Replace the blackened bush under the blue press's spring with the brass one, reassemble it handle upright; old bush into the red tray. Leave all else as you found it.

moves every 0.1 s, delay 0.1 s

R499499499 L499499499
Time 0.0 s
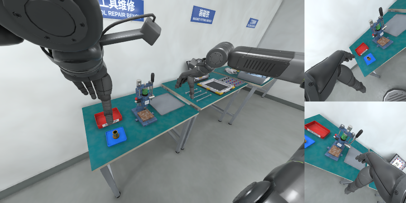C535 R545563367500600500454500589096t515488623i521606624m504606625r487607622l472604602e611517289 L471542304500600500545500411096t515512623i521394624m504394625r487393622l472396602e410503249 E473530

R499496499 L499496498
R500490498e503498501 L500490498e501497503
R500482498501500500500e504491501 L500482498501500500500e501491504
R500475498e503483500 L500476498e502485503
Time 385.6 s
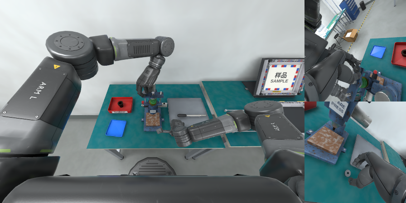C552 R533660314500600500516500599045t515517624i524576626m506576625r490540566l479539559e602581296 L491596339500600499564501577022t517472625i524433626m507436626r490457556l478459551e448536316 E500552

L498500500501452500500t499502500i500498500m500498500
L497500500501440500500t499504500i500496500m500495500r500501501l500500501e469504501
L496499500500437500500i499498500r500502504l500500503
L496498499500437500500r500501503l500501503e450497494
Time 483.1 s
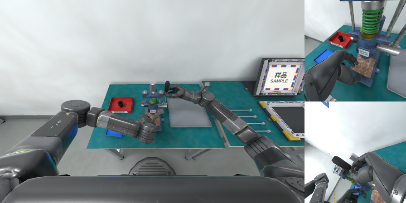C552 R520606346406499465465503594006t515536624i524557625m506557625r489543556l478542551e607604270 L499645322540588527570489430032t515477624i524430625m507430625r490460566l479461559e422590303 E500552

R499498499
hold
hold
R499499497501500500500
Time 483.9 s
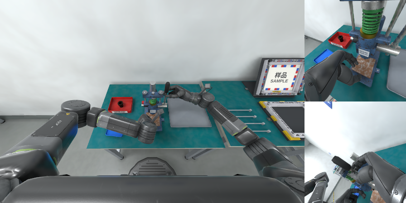C552 R520606345406500465465498594006t515536624i524557625m506557625r489543556l478542551e606606268 L499645322540588527570489430032t515477624i524430625m507430625r490460566l479461559e422590303 E500552

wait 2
Rt502514495i498493498m500493497
R499499499t501505498i499498499m500498499
Rt500499500i500501500m500501500
Rt500499500m500501500
Rt500499500i500502500m500502500
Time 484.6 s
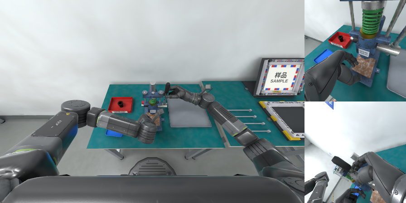C552 R520606345406499465465497594010t515534624i524558625m506559625r489543556l478542551e606606268 L499645322540588527570489430032t515477624i524430625m507430625r490460566l479461559e422590303 E500552

R499499499501500500500t500498500i500502500m500502500
Rt500494500i500506500m500506500r500499501l500499501
Rt500490500i500510500m500510500r500500503
Ri500509500m500509500r500499504l501498505
Rr501497505l501499503
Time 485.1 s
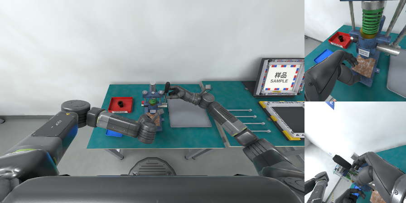C552 R520606345406500465465496594025t515526624i524567625m506567625r489542558l478541552e606606268 L499645322540588527570489430032t515477624i524430625m507430625r490460566l479461559e422590303 E500552

Rr500498506l501499505
Rr500499505l501500504
Rl501500504
Rr500500502
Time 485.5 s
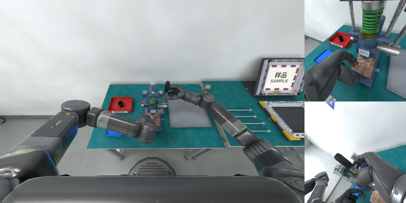C552 R520606345406500465465496594032t515523624i524570625m506570625r490540565l479539558e606606268 L499645322540588527570489430032t515477624i524430625m507430625r490460566l479461559e422590303 E500552

hold
hold
hold
hold
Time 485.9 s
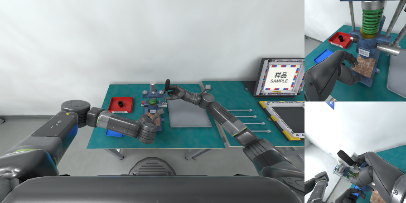C552 R520606345406500465465496594032t515523624i524570625m506570625r490540566l479539559e606606268 L499645322540588527570489430032t515477624i524430625m507430625r490460566l479461559e422590303 E500552

hold
R511499503e505495501
R522499507
R529499510
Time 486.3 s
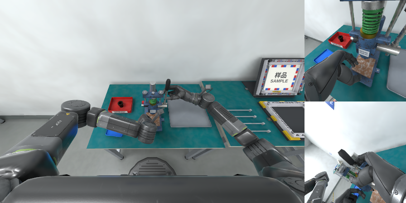C552 R523606346406500465465496594032t515523624i524571625m506570625r490540566l479539559e608605269 L499645322540587527570489430032t515477624i524430625m507430625r490460566l479461559e422590303 E500552

R526499509
R516498506
hold
R499499499
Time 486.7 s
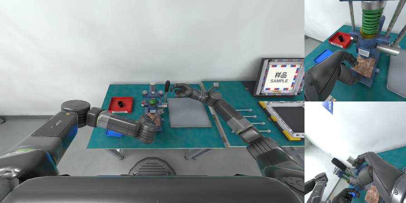C552 R531606349406500465465496594032t515523624i524570625m506570625r490540566l479539559e608604269 L498645322540588527571489430032t515477624i524430625m507430625r490460566l479461559e421590303 E500552

hold
hold
hold
Rt500498501i500502500m500502500
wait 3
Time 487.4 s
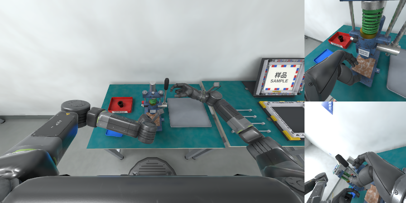C552 R532606349406500465465496594036t514521625i524572625m506572625r490540566l479539559e608604269 L498645322540588527571489430032t515477624i524430625m507430625r490460566l479461559e422590303 E500552

R491500503492500499500t501503500m500499500
R482501507485500499500t501512497i499495499m500495498r500500499l500500499
R479501506485500499500t500504500i500498500m500498500r501500500l500499500
R480500502490500500500t500506499i499498500m500498500r500500499
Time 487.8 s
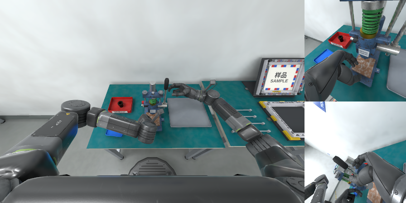C552 R526607351406495465465511593025t515529623i524569625m506569624r490540566l479539559e607602272 L498645322540588527571489430032t515477624i524430625m507430625r490460566l479461559e422590303 E500552

R482499497t501515496i499493499m500493498r500500498l500500498
R484498494499500500500t500501500i500499500m500499500r499500500l500501500
R490498495t500493502r500500501l500500501
Ri501503501
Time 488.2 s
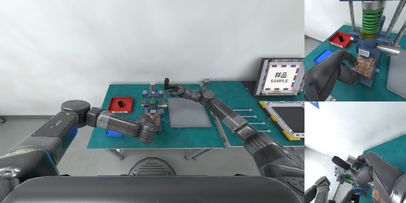C552 R520607350406493466465515592021t515532624i523567625m506567625r490540565l478539559e606603273 L499645322540588527570489430032t515477624i524430625m507430625r490460566l479461559e422590303 E500552

Rt500494501
hold
Rt500505500i500497500m500498501
Rt500507500i500495500m500496500
Ri500495500m500495500
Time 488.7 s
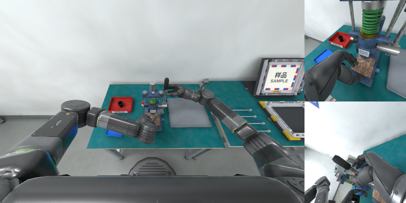C552 R520607350406494466465515593024t515528625i524567625m506567626r490540566l478539560e606603273 L499645322540588527570489430032t515477624i524430625m507430625r490460566l479461559e422590303 E500552

Rt500505500i500495500m500495500
Rt500505500i500494500m500495500
Rt500505500i500494500m500495500
Rt500505500i500494500m500495500
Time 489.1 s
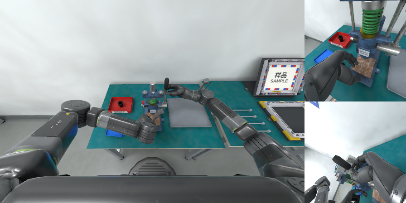C552 R520607350406494466465515593011t515535625i524560626m506561625r490540566l478539560e606603273 L499645322540588527570489430032t515477624i524430625m507430625r490460566l479461559e422590303 E500552

Rt500500499i499499500m500497500
Rt500509497i499495498m500497498r500500499l501500499
Rt501517494i498492497m500494497r500500497l501500497
R499499498t502523491i498490496m500492495
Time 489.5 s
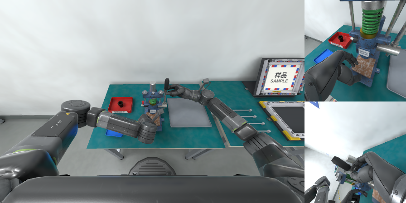C552 R520607350406494466465515593008t515535625i524558626m506559625r490540565l479539559e606603273 L499645322540588527571489430032t515477624i524430625m507430625r490460566l479461559e422590303 E500552

R500499496503500500500t502521492i498490496r500500497l501500497
R500498494506500500500i498489496m499491496r500500497l501501497
R500498492508500500500r500500497
R499498492507500500500r500500497l500500498
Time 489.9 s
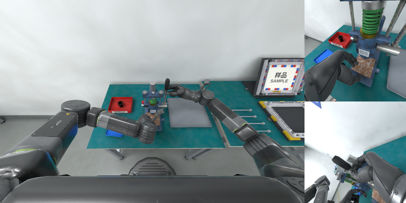C552 R521607348406495465465510593007t515537624i524559626m506559625r490540561l479539555e607604271 L499645322540588527570489430032t515477624i524430625m507430625r490460566l479461559e422590303 E500552

R499498495505500501500r500500497l500500498
hold
R499499499500500500500
Rr500501498l500501499
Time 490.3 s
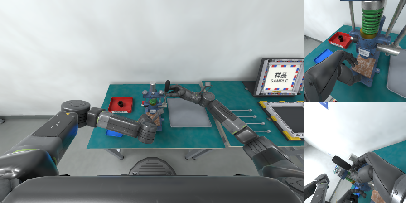C552 R521606347406497465465504594007t515537624i524558626m506559625r491540558l479540553e606605270 L499645322540588527570489430032t515477624i524430625m507430625r490460566l479461559e422590303 E500552

hold
R499499499501500500500
R499499497503500500500r499501499l500501499
R499499495504500500500
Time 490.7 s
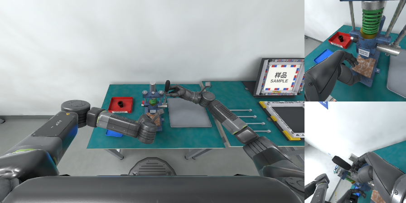C552 R521606347406497465465503594007t515537624i524558626m506558625r490541557l479541552e606605270 L499645322540588527571489430032t515477624i524430625m507430625r490460566l479461559e422590303 E500552

R499499493505500500500
R499499494506500500500r500502499
R499499496
hold
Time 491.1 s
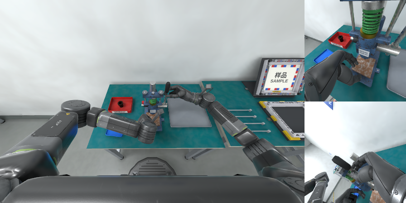C552 R521606345406499465465497594007t515537624i524559626m506559625r490543556l478541551e606607268 L499645322540587527570489430032t515477624i524430625m507430625r490460566l479461559e422590303 E500552

hold
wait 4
Rt501513495i499493497m500494497
Rt500503499i500498499m500499499
Rt500499500i500501500m500501500
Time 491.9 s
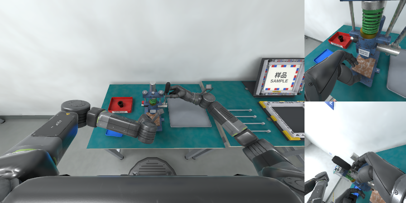C552 R521606345406499465465497594008t515536624i524559625m506559625r490543556l478541551e606607268 L499645322540587527570489430032t515477624i524430625m507430625r490460566l479461559e422590303 E500552

R499499499t500499500i500502500m500502500
Rt500499500i500502500m500502500
Rt500498500i500502500m500502500
R499499499t500493500i500506500m500506500r500499502l500499501
Rt500489500i500509500m500510500r500497503l501497503
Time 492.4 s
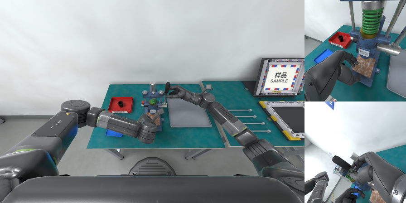C552 R521606345406499465465497594016t515532625i524563626m506563625r490543556l478541551e606607268 L499645322540588527570489430032t515477624i524430625m507430625r490460566l479461559e422590303 E500552

Rm500507500r500498506l501498505
Rr500499504
Rl500500502
Rr500500502l500500502
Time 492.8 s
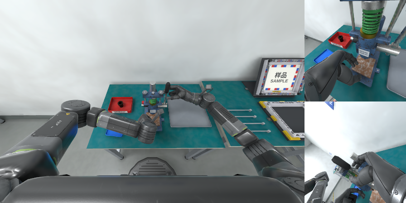C552 R521607345406499465465497594032t515523624i524570626m506570625r490540562l478539557e606607268 L499645322540588527570489430032t515477624i524430625m507430625r490460566l479461559e422590303 E500552

hold
Rr500500502
Rr500500502l501500502
Rr500500502
Rr500500502
R502499500r500500502l500500501
R513499504
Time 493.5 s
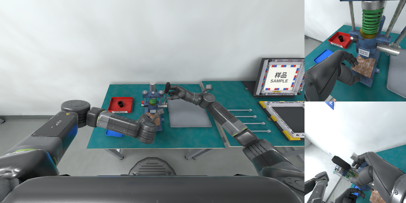C552 R521606345406499465465497594032t515523624i524570626m506570625r490540565l479539559e606607268 L499645322540588527570489430032t515477624i524430625m507430625r490460566l479461559e422590303 E500552

R523499508
R528499510
R524499508
R514499504
